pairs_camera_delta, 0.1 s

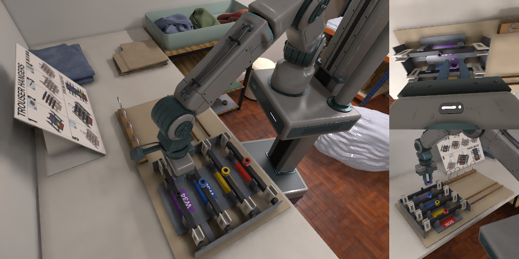R -49 125 583, -3 66 75, -47 -67 57, 23. Base. Camera 647, 4 -66 -75

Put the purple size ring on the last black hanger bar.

position x=+4 y=+33 z=-19 rotation rx=-0.3 ry=-0.2 rz=+0.1 grip=-22 | base forward=+0 left=+0 turn_left=+0.0
